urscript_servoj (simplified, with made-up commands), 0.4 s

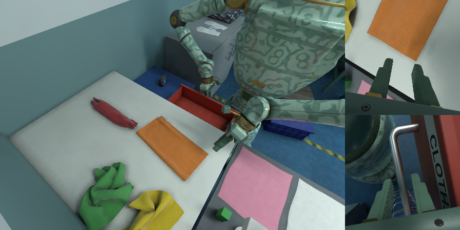R joints 23 65 -94 123 17 -42 7, 162 -204 688, 12 38 -92, 99 4 15, 28. L joints 95 13 -124 100 48 -58 50, 518 -6 855, 57 -27 -78, -82 -16 -55, 30. Torso joints 330. Base. Camera 854 4 1405, -50 -34 -79, -61 79 4
right: servoj([0.3975, 1.1269, -1.6391, 2.1417, 0.2893, -0.7295, 0.1182])
right: rq_move(190)
left: servoj([1.6512, 0.2282, -2.1580, 1.7468, 0.8309, -1.0176, 0.8790])
left: rq_move(185)
set_torso([0.330])
set_base([0.000, 0.000, 0.0000])

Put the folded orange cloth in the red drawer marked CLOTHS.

right: servoj([0.5930, 1.3486, -1.7847, 2.2322, 0.5527, -0.3863, -0.2375])
left: servoj([1.6510, 0.2283, -2.1583, 1.7457, 0.8307, -1.0162, 0.8781])
set_base([0.000, 0.000, 0.0002])
